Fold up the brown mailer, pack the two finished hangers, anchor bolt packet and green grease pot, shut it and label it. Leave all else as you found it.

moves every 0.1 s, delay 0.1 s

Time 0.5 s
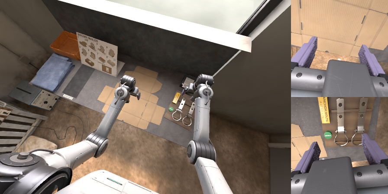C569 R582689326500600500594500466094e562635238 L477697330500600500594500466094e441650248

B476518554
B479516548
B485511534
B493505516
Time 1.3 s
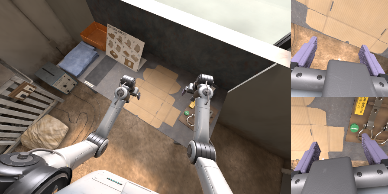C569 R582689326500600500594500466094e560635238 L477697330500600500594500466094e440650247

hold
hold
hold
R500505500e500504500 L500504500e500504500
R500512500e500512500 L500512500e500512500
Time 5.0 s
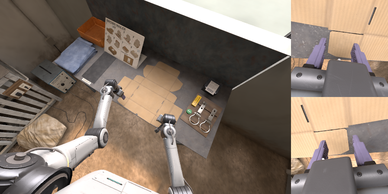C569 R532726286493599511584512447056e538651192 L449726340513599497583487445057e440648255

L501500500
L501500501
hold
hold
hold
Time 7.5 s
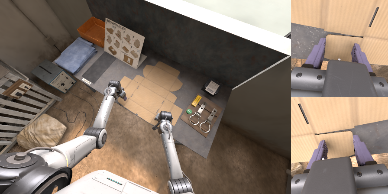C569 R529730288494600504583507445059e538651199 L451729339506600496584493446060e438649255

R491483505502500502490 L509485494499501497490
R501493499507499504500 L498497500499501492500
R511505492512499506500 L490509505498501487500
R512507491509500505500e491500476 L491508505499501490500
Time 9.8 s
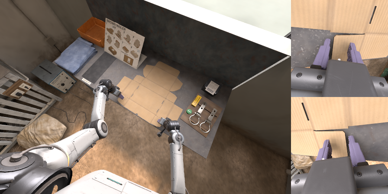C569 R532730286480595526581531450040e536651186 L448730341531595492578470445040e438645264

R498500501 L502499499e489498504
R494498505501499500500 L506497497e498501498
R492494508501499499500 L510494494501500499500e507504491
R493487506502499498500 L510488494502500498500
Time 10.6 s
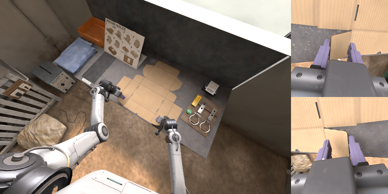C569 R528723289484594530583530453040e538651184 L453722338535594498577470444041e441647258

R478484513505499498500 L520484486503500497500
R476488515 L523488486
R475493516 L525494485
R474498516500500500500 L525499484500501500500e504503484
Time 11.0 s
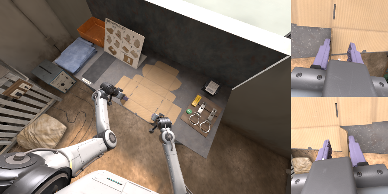C569 R519716295486592536584530455040e540652187 L461715332538592503576470443041e451648249

R475504515 L525503484e495504485
R476509515 L523509485
R479514514 L521515487500500499500
R482519511 L518520488
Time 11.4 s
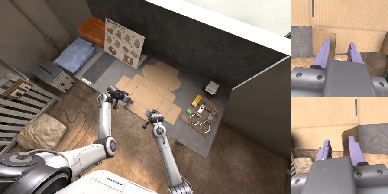C569 R508717302487592536584530455040e538651196 L472717325538593502576471442041e450650242

R486521508 L513522491
R490521506501500501500 L509521494500500499500
R494518503501500502500e501499508 L505517496499500498500
R498509501 L503509498
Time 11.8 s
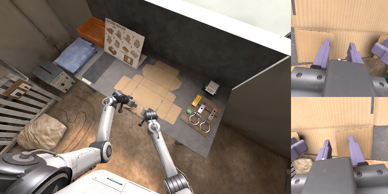C569 R502726306486592536584530455040e534650203 L478726321539592502576470442041e445651239

R503496498499500500500 L499497501500500501500
R510480494497501498500 L493482505501499504500
R518469490495501495500 L484469511502498507500
R527472485493502491500 L475472518504498510500
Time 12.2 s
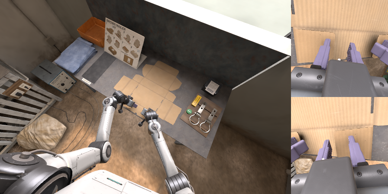C569 R503724305487593535584529454040e536650202 L477724321537593502577471443040e445651239

R531484482491503490500 L470484521506498511497
R530501481489503490500 L470500520505497513497
R523510484490502492460 L476509515503497512500
R513507493494502495500 L487507508502499507500
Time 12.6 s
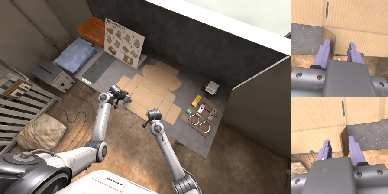C569 R515717298501597522585511448040e545651202 L465717330520597510582489444040e437651240

R505502498 L496503502501500502463
hold
hold
hold
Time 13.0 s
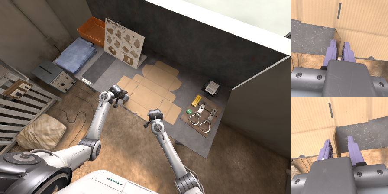C569 R518719296505598517584505446029e547651203 L462719332514598512583495445011e431651242

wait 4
R500500500
hold
hold
R492500489 L492500489
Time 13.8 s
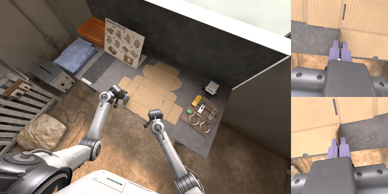C569 R518719296506598517584505446006e547651203 L462719332514598512583495445006e431651242

R485500478 L485500478
R482501472500499500500 L482501471
R484501474 L483501473500499500500
R484500476 L484500475
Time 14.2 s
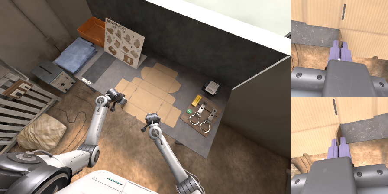C569 R513719288505598518585505447006e549652199 L457719324514598512583495445006e430652234

R484500475 L483500474
R483501474 L483501474
R484501474 L482501474
R483500475500499500500 L483500474
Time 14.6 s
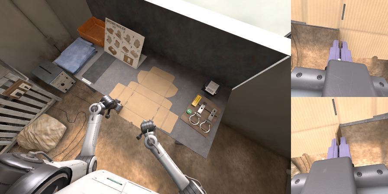C569 R506719277505598518585505447006e552652194 L449719313514598513584495446006e429652222

R485500477500499501524 L484500475499499500524
R491500486 L490500485
R497500495
R500500501
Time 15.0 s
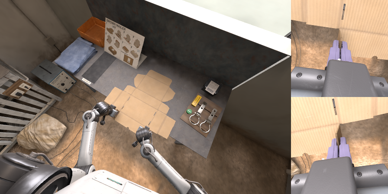C569 R500719267504598518585506448006e555652191 L443719303514598512584495447007e430650213

hold
hold
hold
hold
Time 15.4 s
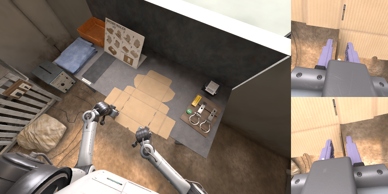C569 R500719267504598518585506448030e555652191 L443719303514598512584495446030e430650213

R502500503500500500520 L502500503500500500520
R512499518 L511500519
R524498534499500500526 L519499537499500500526
R533498540499500501500 L519497548498500501500
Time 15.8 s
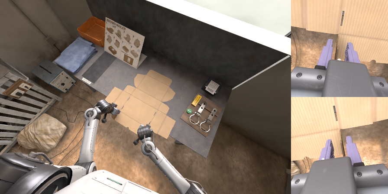C569 R504719272504598517585505448030e554652192 L446719308514598512584494446030e430651216

R536499535499500503500 L515498549497501501500
R539500529498500504500 L509500547496501500500
R540500527498500504500 L507499547495500500500
R541499528498499504500 L506498549495500500500
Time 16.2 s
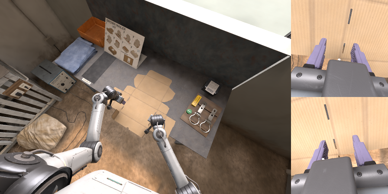C569 R520719287500599515585508448056e547652194 L452719330514599506584492446056e433652239

R540500528498499504500 L507500549496500500500
R537505527498500504500 L508505545496500500500
R532512525498500503500 L509511540497500500500
R524520523 L511519531
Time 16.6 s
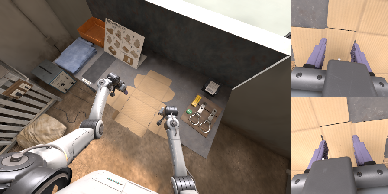C569 R537720299493599511585512448056e542651202 L455720351514599499584488447056e434645265

R515524519 L510525521500500501500
R507516510 L506518509
R502505503 L502506502500500500500
L500502498
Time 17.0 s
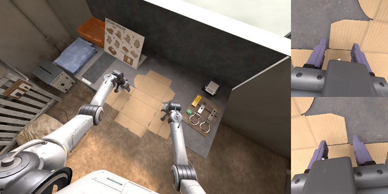C569 R543728306493599511585512448056e543648213 L459728359513599498584488447056e435636281

L500501499
hold
hold
hold
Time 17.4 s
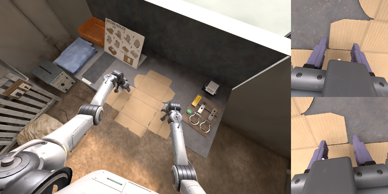C569 R543728306493599511585512448056e543648213 L459728359513599498584488447056e435635281

R500507504499500499500 L500507499501499502500
R499512509498499498500 L501513499502498503500
R498510509499499498500 L503511499
R497508505500499499500 L504507499
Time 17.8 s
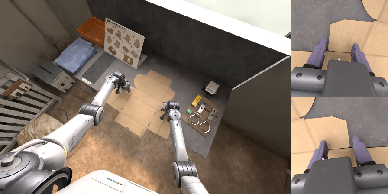C569 R542731308495599509585509449056e543647217 L459732358510599500585491448056e435635281

R494505503 L506504497
R492503504 L507503495
R492503504 L507502495
R493502503 L504502496500500499500
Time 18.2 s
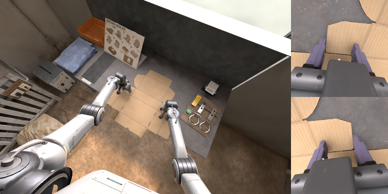C569 R541732310497600508586507449059e544646220 L461732358509600501585492449058e436635281

R494497503 L504497496
R493492503 L504492496
R493486504 L505487496
R492482504 L507484495
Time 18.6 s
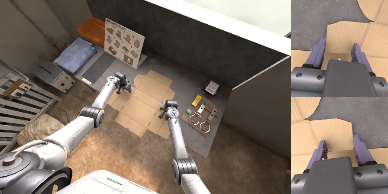C569 R541730310496600508586507449059e544646220 L461730358509600501586493449059e436637279

R491480505 L510483494
R491482505502500502490 L509485494499500498490
R501494499507499505500 L498497500499501492500
R512507492513498507482 L486510507499502486482
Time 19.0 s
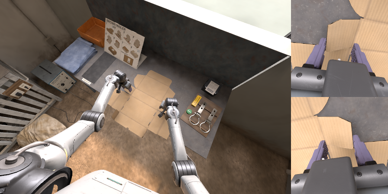C569 R539723311495599510586509449058e543647218 L462722357511599501585492448058e436640274

R514517490514499509500 L484517507499502483500
R508519494514499509500e490503482 L491518504498502483500
R503512499509499506500e495501490 L498511503499501489500
R502504499
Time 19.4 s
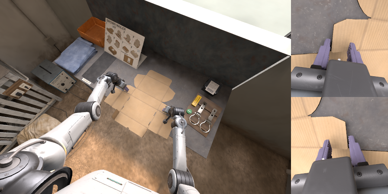C569 R544730307483594529584529455040e539650208 L457730359534594498579471446040e432633284

hold
hold
hold
hold
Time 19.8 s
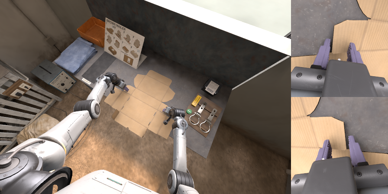C569 R544730307482594530584530456040e538650207 L457730359535594499579470446040e431632286

hold
R495498503 L505498497
R491496507501500500500 L509495494501500499500
R491490506503500498500 L509490494503500498500
R489483506506499497500 L511486493504500496500
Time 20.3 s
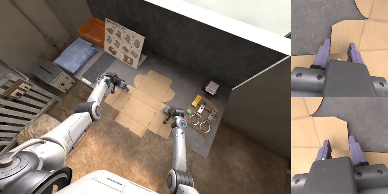C569 R543729309482594530584530455042e538649207 L459728359535594500579470447042e432634283

R485480507508498497500 L514483490506501495500
R482479509510498496500 L518482487508502494500
R476480511510499496500 L522484484508501493500
R477483511508500497500 L521484486507500494500
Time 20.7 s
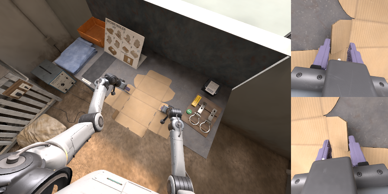C569 R538721311489591540587529459040e538651201 L463720356540591509578472443040e435643270

R475487514505499498500 L523487486
R475491516 L525492486
R475496516 L527497486
R475501515e499496518 L526502485
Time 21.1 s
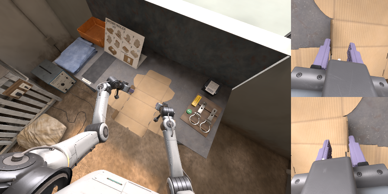C569 R528715317492588547588528461040e537650203 L473715349544588515576472442040e441647259

R475507514e505496520 L525508485
R477513513e509496522 L523513487
R481518511e509495522 L519518489
R484521509e507494521 L515521491
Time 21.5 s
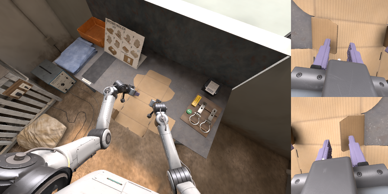C569 R517718324492588547588528461040e538648212 L484718343544588515576472442040e444648253

R489522506500500502500e506494518 L511522493500501499500
R493519503501499502500e505495513 L507520495500501498500
R497511501e503497507 L503511498
R500501499499500500512e502500501 L499500500500500501514
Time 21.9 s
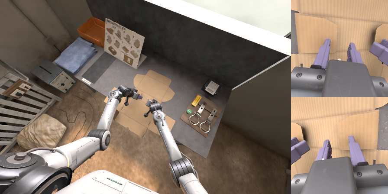C569 R512727327491588547588530462040e541646220 L489727340546588514575470441040e443648253

R506483496496502499500 L493482503499498505500
R514466492493503496516 L485464509500496509516
R526467486491503494500 L473467517501496512500
R533477480489504493500 L464480520500497514514
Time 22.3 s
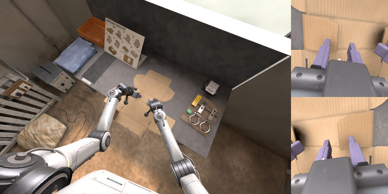C569 R515720325494590542587525458040e543647218 L486719342539591516579476443046e443649251

R527486472489503494500 L465493511496501514500
R515490466490502497500 L474502497492505513506
R507492459495501498500 L482506484491509512500
R503493455501501499500 L487508476491512511507
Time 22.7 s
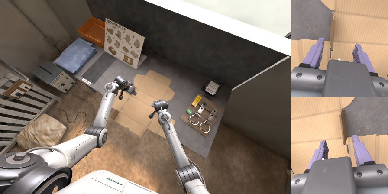C569 R525712313503596528587512452056e549649211 L472715346520597510581489443066e438648257

R505498452505501500500 L495510472493514509500
R509502453508500501500 L503511472496515507505
R512503454509500502500 L511512472498517505500
R512503454509500502500e529492446 L517512473500518503506
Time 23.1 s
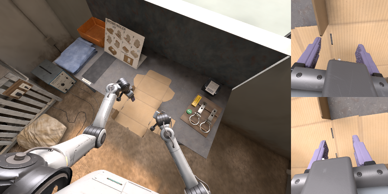C569 R528711293503594535586515452056e559652191 L469719335506600498569494428078e437648256

R512503455509500502500e531487449 L520512474501518502500
R512503456510499502500 L521512475502518501505
R511507457511499502500 L521512475502518501500
R512512458513500502500 L519512475501517501503
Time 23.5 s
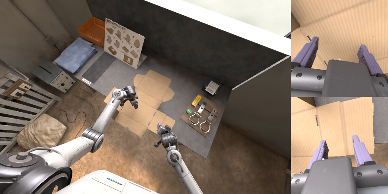C569 R533712273500588548586524455056e571646168 L478725323502600498547498412089e433649252

R511518464515500501500 L516513480501514501500
R511522469516500500500 L512515485501511501500
R510524473517500500500 L505515493
R509523475517500501500 L501514498
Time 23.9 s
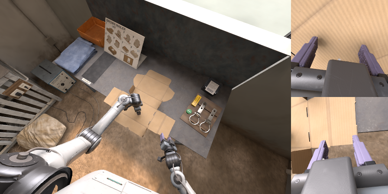C569 R538720257499576565586535462056e578638152 L485731314500600500526500403092e430649252

R506514485511500500500 L500508500
R502505495 L500508500
R501500501 L500508500500500500500
hold
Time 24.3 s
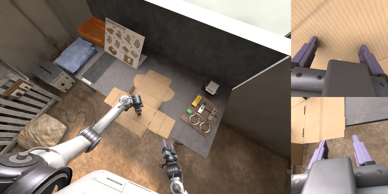C569 R540727250498564577586541468056e577636148 L485733313500600500525500403093e430649253

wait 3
R502499501
hold
hold
R501499500
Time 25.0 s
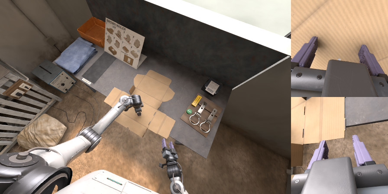C569 R541726250498564577586540468056e578636148 L485733313500600500525500403093e430649253

hold
R504510498
R508530496
R509539499
R506535507
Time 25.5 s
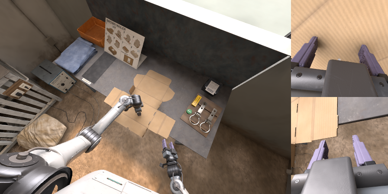C569 R543735249499564577586540468056e576638150 L485733313500600500525500403093e430649253

R504527514e492513523
R502522519e493512524
R501511517e495508516
R500496510e501501503
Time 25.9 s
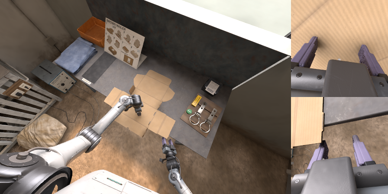C569 R544746256498564577586541468056e571644159 L485732313500600500525500403093e430649253

R500485503499499500500
R500478501
R498473501498500500500
R496469502496501499500
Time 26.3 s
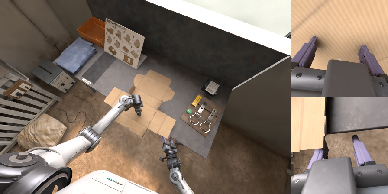C569 R543739257498565576586540468056e574642158 L485732313500600500525500403093e430649253

R492465505495502497500
R487463508494503495500
R482463510493503494500
R478466512491503494500
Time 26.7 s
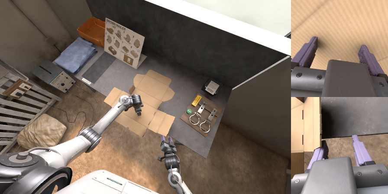C569 R539723259504571570587532462055e575640154 L485732314500600500525500403093e430649253

R475470514490503494500e471514514
R473474515490503494500e464517522
R472479515491502495500
R471483515492502496500
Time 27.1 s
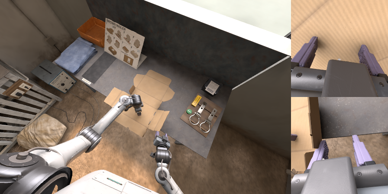C569 R528711265512580559588519456055e564645159 L485733314500600500525500403093e430649253

R487494507
R514510493501500501500
R529520475502499501481
R521520462500500501500
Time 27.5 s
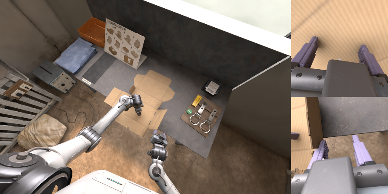C569 R528711265514582556587516454056e557648162 L485733314500600500525500403092e430649253

R498516463495500501466
R480510471489500502500
R468506481485500503460e476507508
R463503487483500504470e470511518
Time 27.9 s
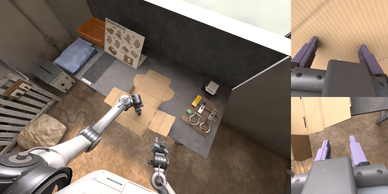C569 R524717251511588547587514453036e560644154 L485733314500600500525500403092e430649253

R461502492482500504479
R460501493482500504500
R459504496484500504494
R459511500486500504500
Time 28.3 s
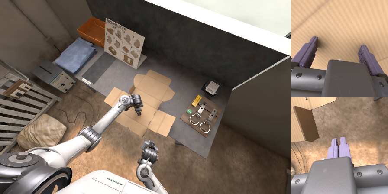C569 R507718247505597523586507450000e546649164 L485732314500600500525500403092e430649253

R464519506490500503500
R472525512495500501500
R482522510
R492510504
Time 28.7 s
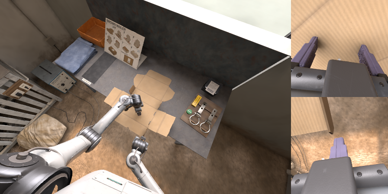C569 R492727251503599511586503450000e531649175 L485732314500600500525500403092e430649253

hold
R501500499
hold
Re509502503
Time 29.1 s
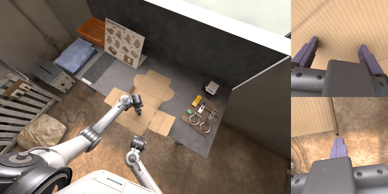C569 R491728252502599511586504450000e528649176 L485732314500600500525500403092e430649253

Re523506508
Re531507511
Re531506511
Re528504511
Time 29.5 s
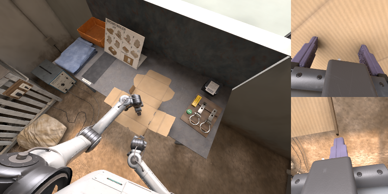C569 R491728252503599511586504450000e536651179 L485733314500600500525500403092e430649253

Re526502510
Re523501509
Re520501508
R500500499499500501500e518500508
